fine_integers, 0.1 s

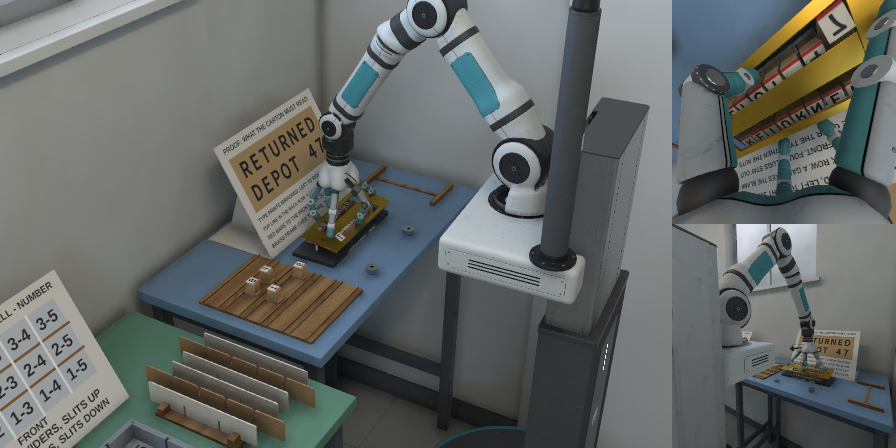R 539 -71 62, 0 -3 -100, 100 -2 0, 94, tips 0 -56 147, 112 -36 130, 32 45 147, -32 45 147, -111 -36 131. Base. Camera -392 1678 1220, 41 -76 -51, -88 -47 -1
53880,-7063,6213,22289,21858,-303,9439,0,-5592,14694,11185,-3643,13012,3195,4450,14657,-3195,4462,14681,-11146,-3614,13052,0,0,0

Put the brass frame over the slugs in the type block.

53755,-7015,6130,22281,21848,-279,9692,0,-6062,14703,11331,-3681,12913,3150,4441,14665,-3177,4433,14699,-11305,-3652,12872,-4,-12,0
